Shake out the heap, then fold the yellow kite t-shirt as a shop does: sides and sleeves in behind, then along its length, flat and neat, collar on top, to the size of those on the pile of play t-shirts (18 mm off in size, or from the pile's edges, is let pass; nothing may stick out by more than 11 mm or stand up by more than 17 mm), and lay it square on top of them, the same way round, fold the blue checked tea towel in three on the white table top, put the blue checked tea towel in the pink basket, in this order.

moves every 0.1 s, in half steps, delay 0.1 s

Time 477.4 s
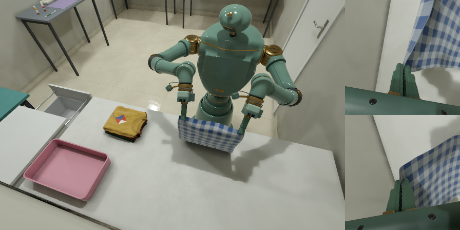C551 R507665374492572432523568570002e473650467 L569664355466573440523568570002e645665407

hold
hold
hold
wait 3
R497516490498500501500 L498516491497500500500
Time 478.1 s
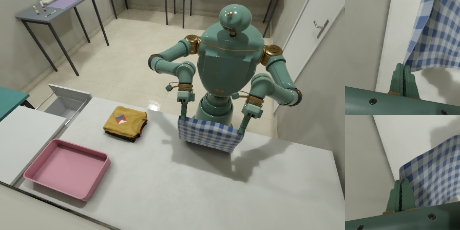C551 R507665374492572432523568570002e473650467 L569664355466573440523568570002e645665407

R495532479496500501500 L493532480496500501500
R491542474494500502500 L491542474494500502500
R491540474494500502500 L492542476494500502500
R493540478494500502500 L493540478494500502500
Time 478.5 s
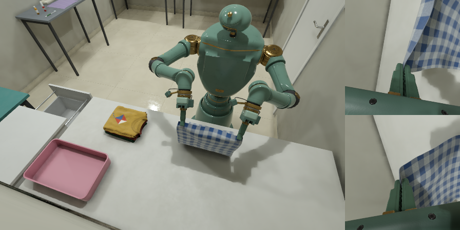C551 R505674368491570429522571567002e474656466 L567674349465570438522571567002e645670408

R493542478494500502500 L493542478492500503500
R493544478491500502500 L493546478492500503500
R493544478491500502500 L493546478491500502500
R492546476491500502500 L492546476491500502500
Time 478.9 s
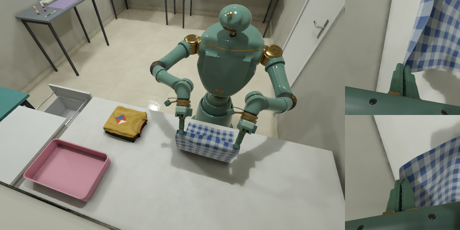C551 R503683363490567426521574564002e475663465 L566682344464567435521574564002e645677409

R493552473490500503500 L491552474490500503500
R491554472488500504500 L491554472488500504500
R492554476488500504500 L494554475488500504500
R494552482490500503500 L496552481491500504500
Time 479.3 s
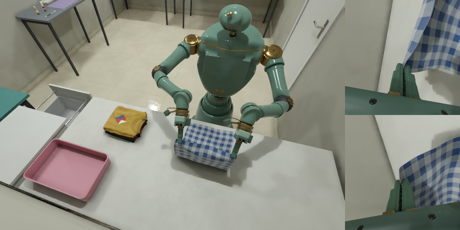C551 R501695357489561422519579559002e477670465 L564694338463561430519579558002e644683411

R496548488 L496548488492500503500
R498540494496500501500e506516501 L498540494
R500532500 L500534500
R500530503 L502530503
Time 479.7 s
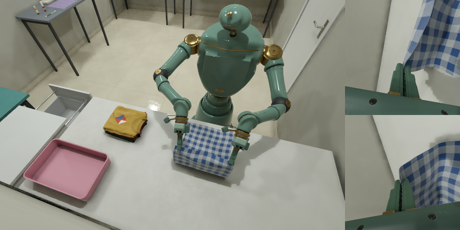C551 R501704355488558420518581556002e478675466 L563703336462558428518581556002e644687413

R501532504 L502532506
R506534511 L504534512
R508536521 L505536521
R511536534 L512538533
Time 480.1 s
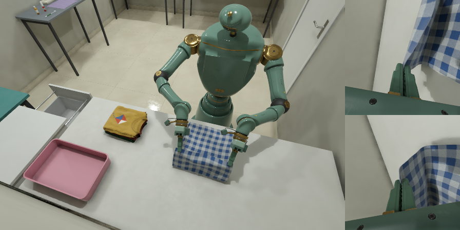C551 R502712358488558420518581556002e478679467 L564711339462558428518581556002e646692415

R512538543 L514538542
R515540546 L515538546
R515538546 L516538545
R514536542 L514536542
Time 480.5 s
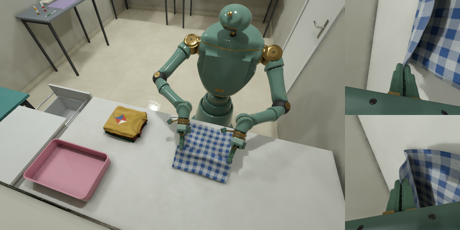C551 R505720367488558419518581556002e474685473 L567720348462558428518581556002e652698420

R514534539 L513536540
R513532538 L511534539498502501500
R512532536 L512532536
R512530536497500500500e493518520 L512530533497500500500
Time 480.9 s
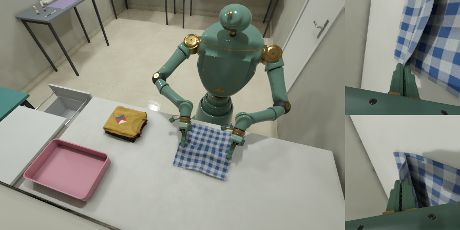C551 R507728375488558419518581556002e473690479 L570727356461557428518581555002e658703424

R509528533 L511528532
R510524530 L510524530498500501500
R509520526498500501500 L507520527498500501500
R508520524 L508520524
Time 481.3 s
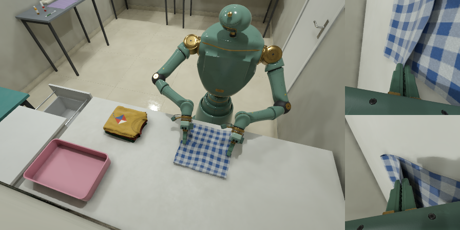C551 R510733382488557419518582554002e472694483 L572733362461556427518582554002e661707428

R508518524497500500500 L508520524497500500500
R507516522 L507516522
R506512518498500501500 L507512520498500501500
R504506509 L504506509
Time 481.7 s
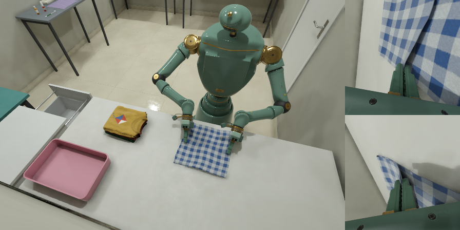C551 R511737386488556418517583553002e472696486 L573737367461555427518583553002e663710431

hold
R501500502
hold
R499496498 L499496498
R495480486 L496480488
R491462474502500499500 L491462474502500499500
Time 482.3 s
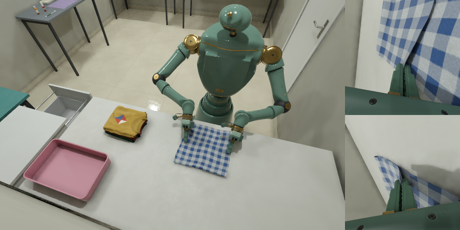C551 R511737386488556418517583554002e472696485 L573736367461555427518583553002e663709431

R489454466 L489454466
R488454464 L488454464
R487454462 L487454462
R486454461 L487454460
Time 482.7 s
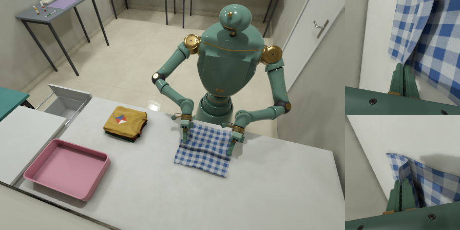C551 R508727379488557418518582554002e472690480 L571727359461556427518582554002e658704425

R487454455500500500500 L487454455
R486452451e508464467 L484452452
R484452448 L482450449
R482454449 L484454448
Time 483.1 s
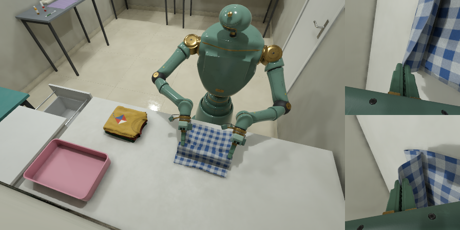C551 R505718368488557419518582554002e474683473 L567717349461557427518582554002e652698419

R483462450 L484462452
R485472454 L487472455
R486482458498500501500 L486482458
R488492464497500502500 L487490462
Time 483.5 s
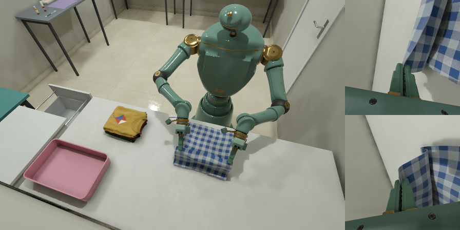C551 R502711357488557419518582555002e478679467 L564710338461557427518582554002e645692415

R491496472 L491496472498500501500
R494498482 L494498482497500502500
R499506498 L500506497
R505516514 L506516515
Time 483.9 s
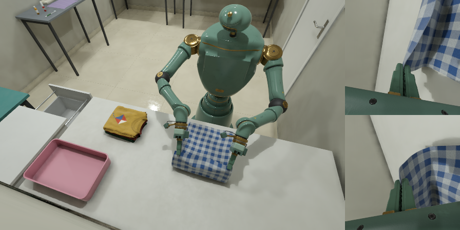C551 R500710352488556418518582554002e480678464 L562710333461556427517583553002e642691414

R510528530 L510528530502500499500
R511536539502500499500 L513538538
R512542543 L512544543
R514540542 L514542542e529524519
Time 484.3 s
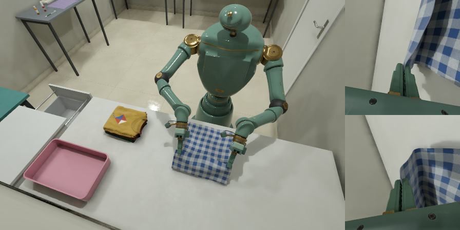C551 R502717358488557418518582554002e478684469 L564717339461556427518582554002e647696418

R515538541 L514538542
R513532538 L513532538
R513532538 L512532536
R512530536 L512530536
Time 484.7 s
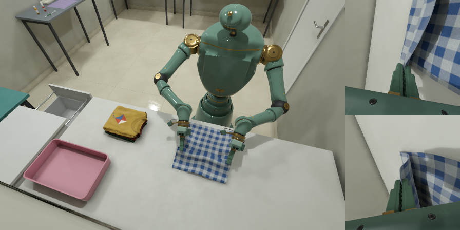C551 R505725367488557418518582554002e476689475 L567725348461556427518582554002e653701422

R511528534 L511528534
R511526532 L509526533
R509524528e494510515 L509524528
R507522527 L510522527
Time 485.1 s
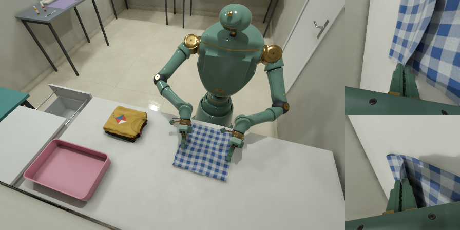C551 R507732374488557419518582554002e474693479 L569731355461556427518582554002e657705426

R509520526 L509520526
R508518524 L507518522
R505514521497500500500 L505516521497500500500
R506514518 L506514518
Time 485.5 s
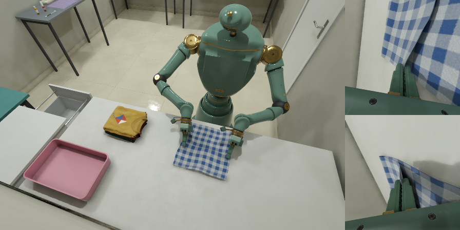C551 R509736379488557418518582554002e474695482 L571735360461556427518582554002e659708429

L504506512
R502502503498500501500
hold
L500500500
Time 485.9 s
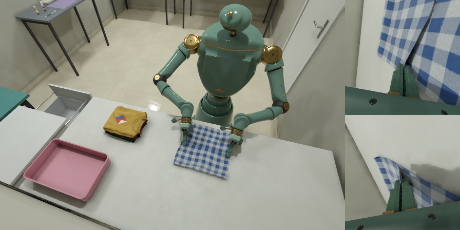C551 R509738381488555418517583553002e474696483 L572737362461556427518583553002e660709430

R500498500500500500514 L500500500498500501514
R499496498500500500506 L499496498498500501506
R499500498 L500504500
R498498497500502500503 L499496496502500499507
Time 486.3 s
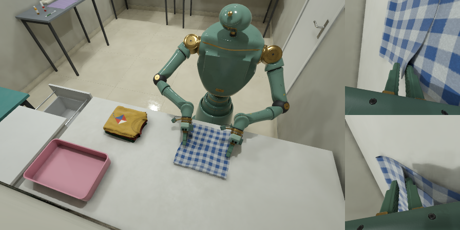C551 R509737381488555418517583553006e474696483 L571737362461555426517583553006e660709430

R500492500500500500508 L500494500500500500509
R502496506502500499500 L502498506502500499500
R502496509503500500500 L504498509
R505496516503500500500 L506496515503500500500
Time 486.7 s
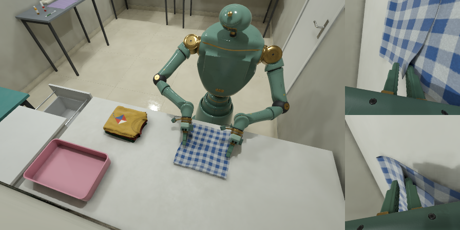C551 R509736381488556418518583554014e473696483 L572736362461556427518583553015e660709430

R508496524503500498503 L507496522504500499500
R509496526 L507496527
R510496527504500499500 L507494527504500499500
R511494532512500499500 L508492531509498496500
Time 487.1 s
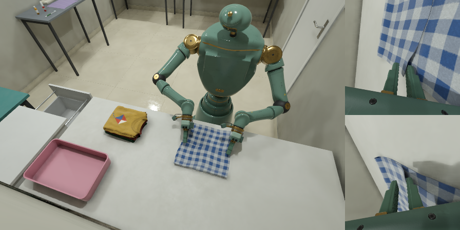C551 R511736386488558419519581555017e472696486 L573735367461558428518581555015e663709431

R515492534518502497495 L509492536516498491503
R519490539520504497500 L508490541520496490500
R523488541523504498500 L508488544520496490492
R523490541523504498500 L507490547520496490500
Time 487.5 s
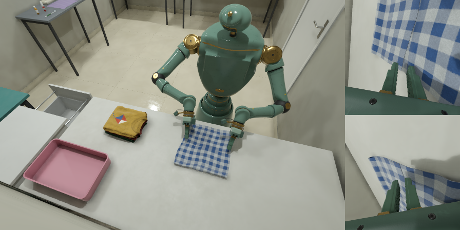C551 R514734393488568428521573565012e471694485 L575733374467568435522573565015e662710431

R524494539522502496497 L506494545520496490500e487498492
R523498538520502497500e502488486 L505498544518498491500
R519500536519502499500 L505502541517498490500
R518504534519502499500 L507504540516498491500
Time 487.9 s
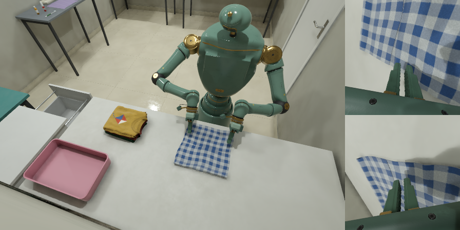C551 R519733402488578439524562575008e472692482 L577732384472578444525562574010e659710430

R516504535518502497500 L507504540516498491497
R516506535518502497500 L507506537516498491500
R518508534518502497492 L508508534516498491490
R518512534519502499500 L507512537516498491500
